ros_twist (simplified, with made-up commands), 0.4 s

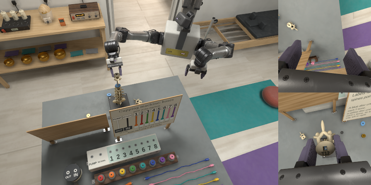R 675 -413 392, 63 32 -71, 44 -90 -1, 40. L 560 80 393, 0 0 -100, 0 100 0, 94. Base. Camera 1340 -191 1258, -54 -5 -84, -18 98 5

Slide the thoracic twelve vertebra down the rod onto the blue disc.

right_twist: {linear: {x: 0.000, y: 0.000, z: -0.056}, angular: {x: 0.00, y: 0.00, z: 0.00}}
right_gripper: {position: 0.029}
left_twist: {linear: {x: 0.000, y: 0.000, z: 0.000}, angular: {x: 0.00, y: 0.00, z: 0.00}}
left_gripper: {position: 0.094}
cmd_vel: {linear: {x: 0.000, y: 0.000}, angular: {z: 0.000}}
